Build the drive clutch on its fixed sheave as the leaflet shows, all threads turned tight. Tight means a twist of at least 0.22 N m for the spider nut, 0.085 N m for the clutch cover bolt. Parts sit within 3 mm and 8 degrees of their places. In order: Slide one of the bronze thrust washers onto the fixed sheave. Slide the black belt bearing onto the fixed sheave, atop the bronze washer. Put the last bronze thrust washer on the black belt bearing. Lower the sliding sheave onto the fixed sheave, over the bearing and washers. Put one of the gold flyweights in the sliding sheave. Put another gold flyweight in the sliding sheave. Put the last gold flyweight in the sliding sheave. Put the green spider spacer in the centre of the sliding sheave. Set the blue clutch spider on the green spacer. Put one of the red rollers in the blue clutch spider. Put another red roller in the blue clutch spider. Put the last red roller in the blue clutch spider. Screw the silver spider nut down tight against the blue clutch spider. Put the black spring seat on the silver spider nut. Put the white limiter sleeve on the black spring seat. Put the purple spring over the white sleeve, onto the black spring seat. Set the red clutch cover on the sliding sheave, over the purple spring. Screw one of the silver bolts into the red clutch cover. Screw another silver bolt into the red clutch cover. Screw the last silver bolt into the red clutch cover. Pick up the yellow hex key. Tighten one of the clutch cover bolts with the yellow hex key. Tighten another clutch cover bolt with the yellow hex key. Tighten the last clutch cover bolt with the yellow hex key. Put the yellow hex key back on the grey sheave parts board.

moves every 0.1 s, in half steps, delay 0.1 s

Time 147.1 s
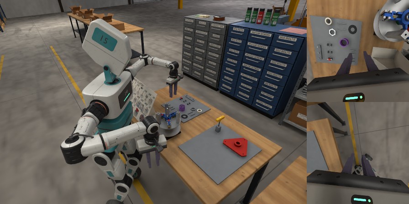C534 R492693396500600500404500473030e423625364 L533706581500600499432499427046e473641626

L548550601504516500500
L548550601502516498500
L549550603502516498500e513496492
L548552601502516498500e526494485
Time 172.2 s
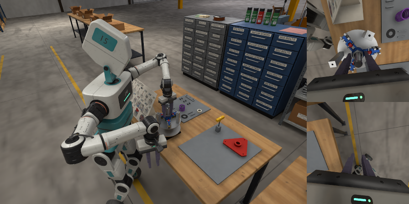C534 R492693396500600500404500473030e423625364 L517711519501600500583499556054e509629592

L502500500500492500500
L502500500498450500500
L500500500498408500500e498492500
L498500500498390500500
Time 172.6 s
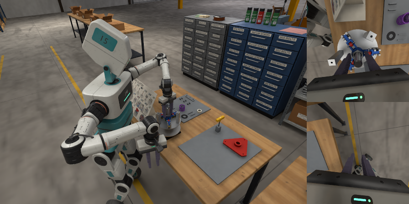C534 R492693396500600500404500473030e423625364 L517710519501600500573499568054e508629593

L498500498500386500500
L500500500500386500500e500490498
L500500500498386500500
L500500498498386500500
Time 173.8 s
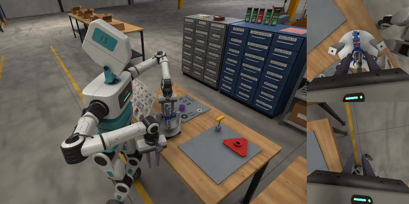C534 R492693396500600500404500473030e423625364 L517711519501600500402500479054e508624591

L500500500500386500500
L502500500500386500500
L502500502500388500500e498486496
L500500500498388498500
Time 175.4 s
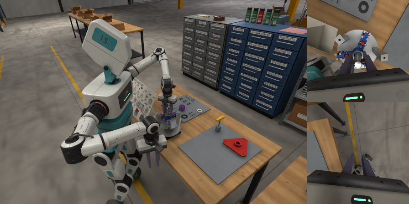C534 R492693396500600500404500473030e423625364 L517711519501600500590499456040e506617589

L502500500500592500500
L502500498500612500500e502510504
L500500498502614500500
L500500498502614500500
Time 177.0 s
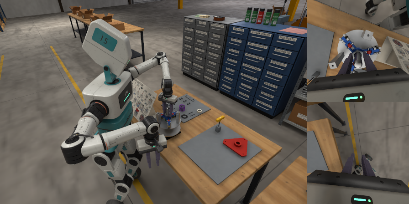C534 R492693396500600500404500473030e423625364 L517711519500600500418500558040e508626592

L500500500500616498500
L500500500500616498500e500504502
L500500500500614498500
L500500500500614498500
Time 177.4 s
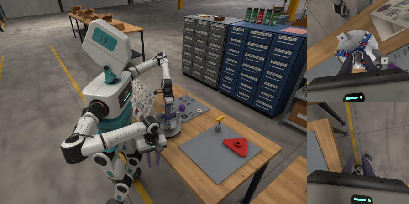C534 R492693396500600500404500473030e423625364 L517711519500600500492500600040e509627592

L502500500500614498500e498504504
L502500500500614498500
L502500500500606498500
L502500500500566498500
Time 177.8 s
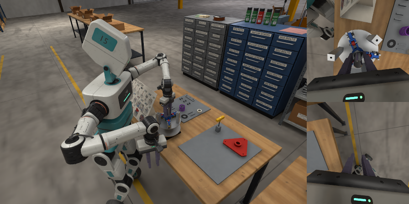C534 R492693396500600500404500473030e423625364 L517711519500600500571500571040e509629592

hold
hold
hold
L500500500500500498514
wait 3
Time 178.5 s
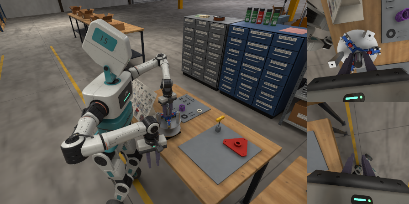C534 R492693396500600500404500473030e423625364 L517711519500600500583500556040e509630593

hold
hold
L500500500498474500500e498492500
L500500500498428500500
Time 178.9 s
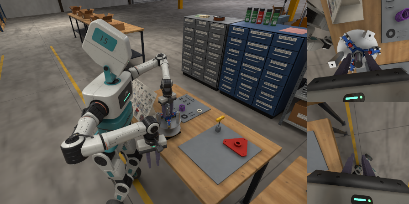C534 R492693396500600500404500473030e423625364 L517711519501600500581499558054e509630593

L500498500500396500500
L500500498500388500500
L500500498498386500500e498490498
L500500500498386500500
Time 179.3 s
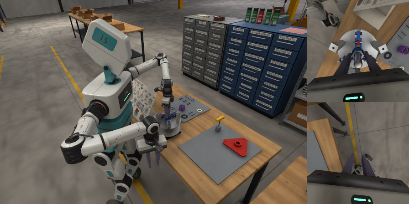C534 R492693396500600500404500473030e423625364 L517711519501600500518500598054e509628592

L500500500500386500500
L500500498500386500500e501492494
L500500500498386500500
L500500500498386500500e496488502
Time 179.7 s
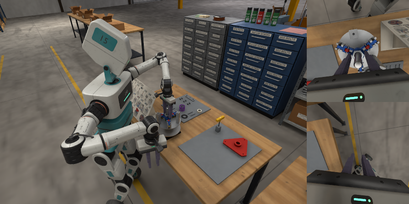C534 R492693396500600500404500473030e423625364 L517711519501600500436500577054e508626592

L500500500498386500500
L502500500500386500500
L500500500500386500500
L500500500498386500500e498490496
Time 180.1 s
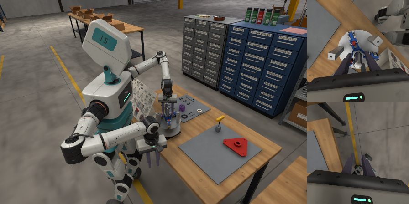C534 R492693396500600500404500473030e423625364 L517711519501600500400501501054e508625591

L500500500498386500500
L500500500498386500500
L500500500500386500500e498486498
L502500500500386500500
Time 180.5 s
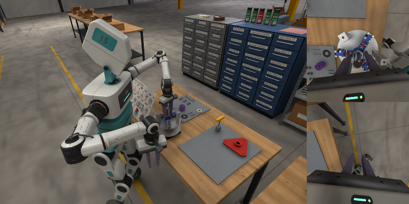C534 R492693396500600500404500473030e423625364 L517711519500600500435500424054e508623591

L502500500500386500500
L500500500500386500500
L500500500500386500500e498486496
L500500502500386500500
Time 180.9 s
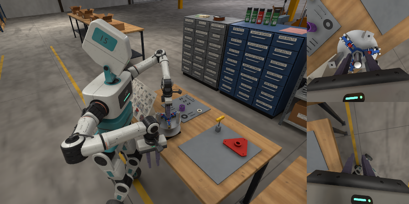C534 R492693396500600500404500473030e423625364 L517711519500600500517500401054e507621590

L500498500500386500500
L498500500498386500500e496484497
L500500500500412500475
L500500500500460500500
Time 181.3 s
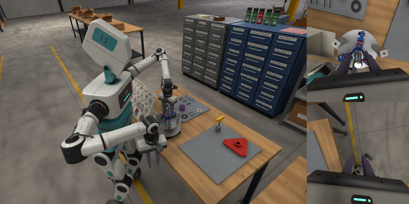C534 R492693396500600500404500473030e423625364 L517711519501600500585499448054e507618589

L500500500500490500500
hold
hold
hold
L502500500500528498500
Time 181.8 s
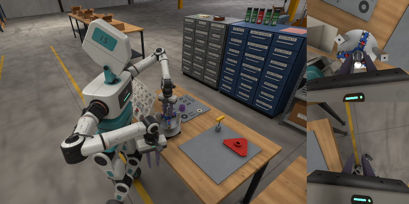C534 R492693396500600500404500473030e423625364 L517711519500600500590500457040e507617589

L502500500500574498500
L502500500500604498500
L502500500500612498500e500510504
L502500500500614498500
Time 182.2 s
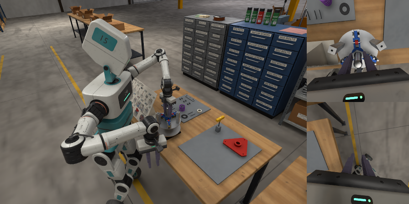C534 R492693396500600500404500473030e423625364 L517711519500600500551500414040e507619590

L502500500500614498500
L502500500502614498500e502508502
L502500498502614498500
L502500498500614498500
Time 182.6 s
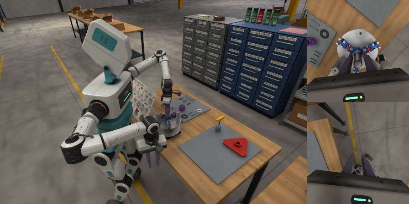C534 R492693396500600500404500473030e423625364 L517711519500600500467500406040e507621591

L502500498500614498500e502506500
L502500498502614498500
L502500498500614498500
L500500498500614498500e500506502
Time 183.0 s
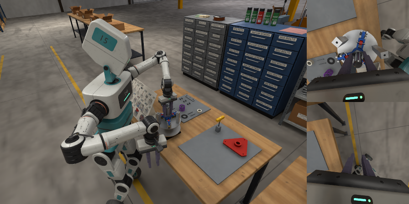C534 R492693396500600500404500473030e423625364 L517711519500600500407500464040e508624591

L500500498500614498500
L500500498500614498500
L500500498500616498500e502508500
L500500498500616498500
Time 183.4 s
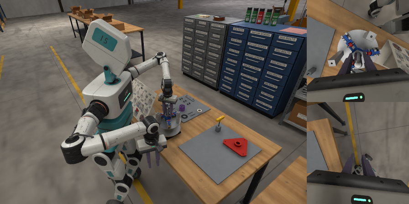C534 R492693396500600500404500473030e423625364 L517711519500600500412500548040e508626592

L500500500500614498500e500504500
L500500500500614498500
L500500500500614498500
L500500500500614498500e500504500
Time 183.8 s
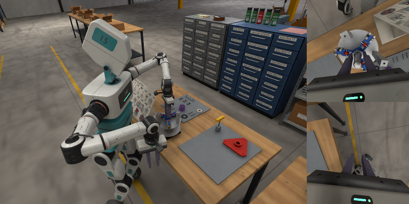C534 R492693396500600500404500473030e423625364 L517711519500600500481500598040e508627592

L500500500500614498500
L500500500500614498500
L500500500500614498500e500504500
L500500500500588498500
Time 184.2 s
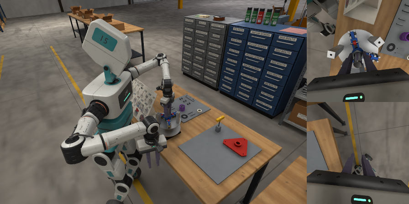C534 R492693396500600500404500473030e423625364 L517711519500600500563500578040e509629592

L500500500500542498500
hold
hold
L500500500500500498514
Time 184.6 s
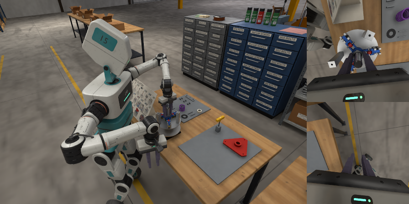C534 R492693396500600500404500473030e423625364 L517711519500600500583500556040e509629592

hold
hold
hold
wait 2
L502500500500492500500
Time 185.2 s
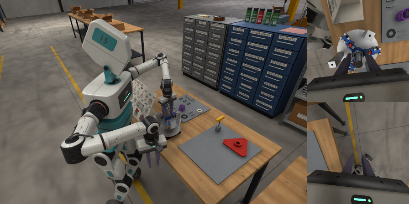C534 R492693396500600500404500473030e423625364 L517711519501600500583499556054e509629593

L500500500500452500500
L500500500498408500500
L500500500498390500500e498492500
L500500500500386500500
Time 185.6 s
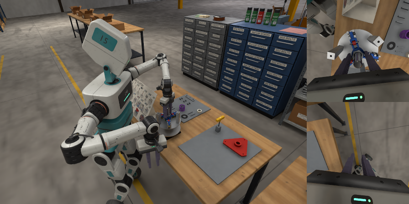C534 R492693396500600500404500473030e423625364 L517711519501600500548500587054e509629593

L500500498500386500500
L500500500498386500500e498492498
L500500500498386500500
L500500500498386500500
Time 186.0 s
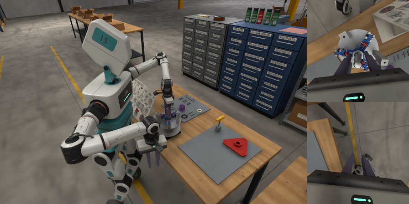C534 R492693396500600500404500473030e423625364 L517711519501600500464500593054e508627592

L500500500498386500500e498490498
L500500500498386500500
L500500498500386500500
L500500500500386500500e500492496
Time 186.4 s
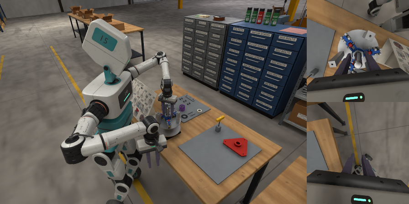C534 R492693396500600500404500473030e423625364 L517711519501600500405501532054e508625592

L500500500498386500500
L500500500498386500500e498490500
L500500500498386500500
L502500500500386500500
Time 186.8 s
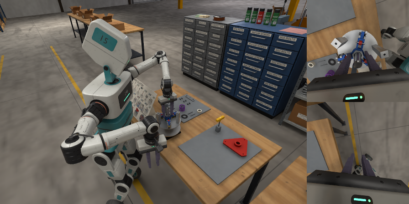C534 R492693396500600500404500473030e423625364 L517711519501600500414501448054e508624591

L500500500500386500500e498488496
L500500500498386500500
L500500500498388500500
L500498502500388500500e498486496
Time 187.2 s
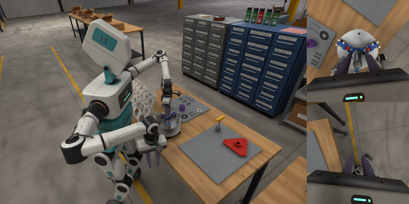C534 R492693396500600500404500473030e423625364 L517711519501600499484500401054e508622591

L500500502500386500500
L500500500500386500500
L500500500500386500500e498484496
L500500500500394500475
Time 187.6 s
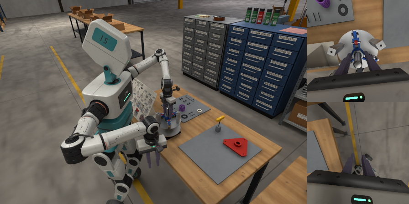C534 R492693396500600500404500473030e423625364 L517711519501600500565499424054e507620590

L498500500500434500500
L500500500
L500500500500496500500
hold
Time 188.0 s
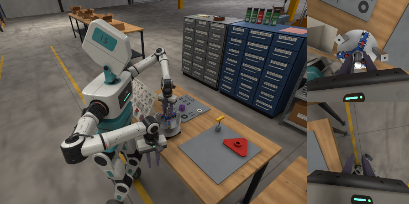C534 R492693396500600500404500473030e423625364 L517711519501600500590499456040e507618589

hold
L502500500500510500500
L502500500500550500500
L502500500500594500500
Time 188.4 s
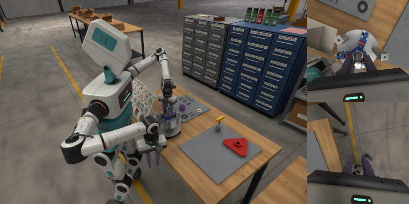C534 R492693396500600500404500473030e423625364 L517711519501600500586499449040e507618589

L502500500500614500500e500508504
L502500500500618500500
L502500500502618500500
L502500500502618500500
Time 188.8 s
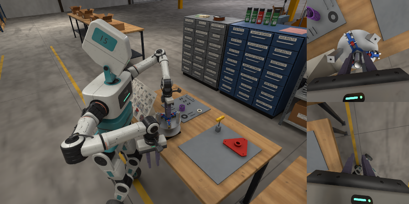C534 R492693396500600500404500473030e423625364 L517711519501600500518499402040e507620590

L502500498502618500500e504508500
L502500500502618498500
L502500500502618498500e502504498
L500500500502616498500
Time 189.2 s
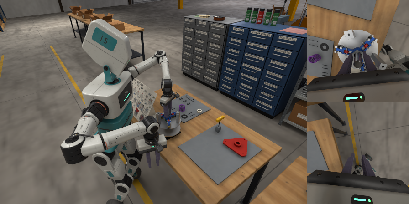C534 R492693396500600500404500473030e423625364 L517711519500600499434500425040e508623591

L500500498502616498500
L500500498502618498500e504506498
L500500498502618498500
L500500500502618498500
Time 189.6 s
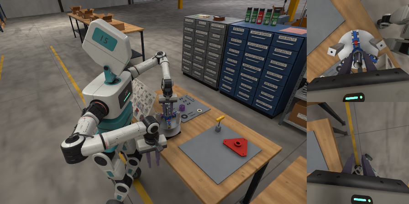C534 R492693396500600500404500473030e423625364 L517711519500600500400500504040e508625592

L500500500502618496500e500504502
L500500500500616496500
L500500500500608498500
L500500500500594498500e500500500
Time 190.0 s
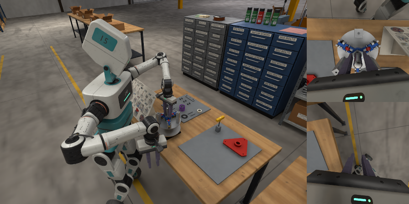C534 R492693396500600500404500473030e423625364 L517711519500600500440500580040e508627592

L500500500500574498500
L500500500500558498500
L500500500500542498500
L500500500500528498500
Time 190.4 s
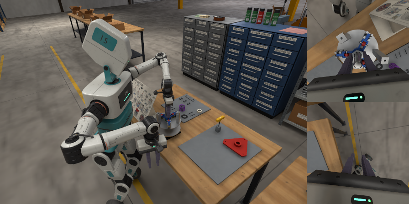C534 R492693396500600500404500473030e423625364 L517711519500600500487500599040e509627592

L500500500500516498500
hold
hold
L500500500500506498512
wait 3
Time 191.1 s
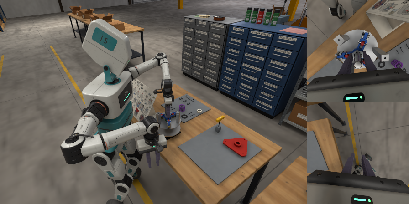C534 R492693396500600500404500473030e423625364 L517711519500600500494500600040e509628592

hold
hold
hold
hold
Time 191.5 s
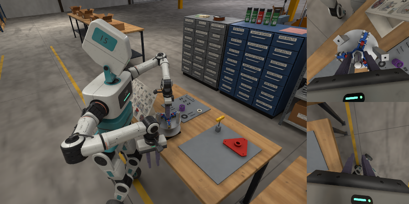C534 R492693396500600500404500473030e423625364 L517711519501600500496500600052e509628592

L500484500
L500462500
L500434500
L502412502500498500500e483462508
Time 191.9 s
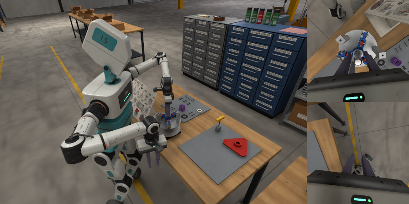C534 R492693396500600500404500473030e423625364 L517705519501600500496500600052e508626593

L512400513500490500500e477458513
L526408529500478502505e474468521
L546466551500460502500
L562530567500444500508
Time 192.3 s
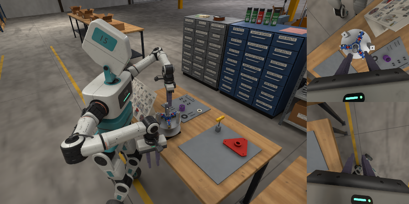C534 R492693396500600500404500473030e423625364 L521686523501600499484501599052e503618596

L565570571500442500500
L560582565500446500504
L560586563502448500500
L560586563502448500503e494530517
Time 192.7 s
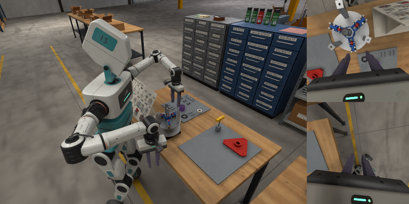C534 R492693396500600500404500473030e423625364 L535701539500600499444500583062e499626604

L560586563500446500500
L560586563500448498500
L558586562500450498500
L553586556500454498504
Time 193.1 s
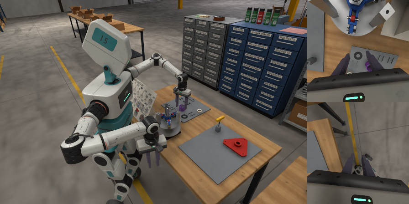C534 R492693396500600500404500473030e423625364 L548720553499600500416500555065e499634607

L541578543502464498500
L528564529500476498500
L514542514500488498500
L504524503
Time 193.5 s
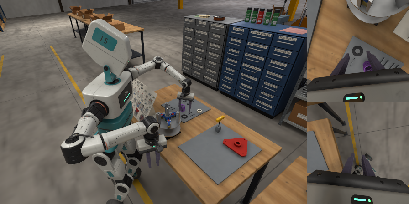C534 R492693396500600500404500473030e423625364 L555735561499600500405499533069e501640606

Le503496496
hold
L500500498
hold
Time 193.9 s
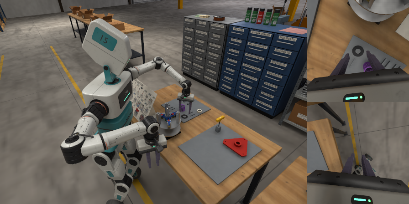C534 R492693396500600500404500473030e423624364 L556737561500600500405500532069e502641605

L500500500
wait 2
L500516500500498500500
L500534500
L500546502
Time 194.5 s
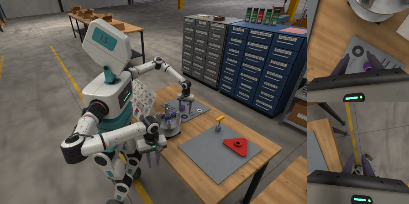C534 R492693396500600500404500473030e423625364 L556739561500600500405500532069e502641605

L502546502
L500536500
L500522500500500500477
L500510500
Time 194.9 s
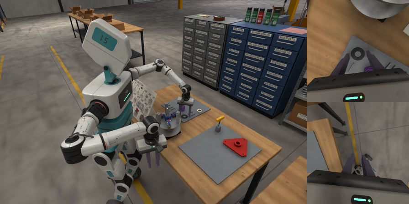C534 R492693396500600500404500473030e423625364 L556748561500600500405500532069e504645603

hold
hold
hold
hold
hold
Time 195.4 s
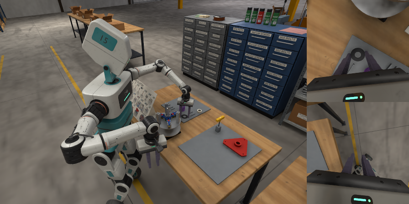C534 R492693396500600500404500473030e423625364 L556749561500600500405500532057e504646602

hold
L500484500
L500464500
L500436498
L500412498
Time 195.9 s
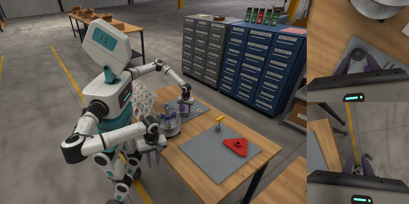C534 R492693396500600500404500473030e423625364 L556744562500600500405500532057e503644604

L493396495e486458514
L486388486
L475390473
L463398460
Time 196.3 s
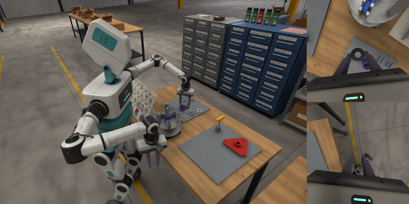C534 R492693396500600500404500473030e423625364 L554720559501600500405501532057e499636607

L451410447
L442420436
L435430429e504462483
L431436426e507460477
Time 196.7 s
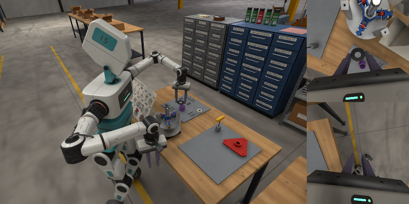C534 R492693396500600500404500473030e423625364 L542701547501600500405501531057e497629608

L430440424e511462473
L430442424e514460464
L428450422e517460458
L430462424e517464456
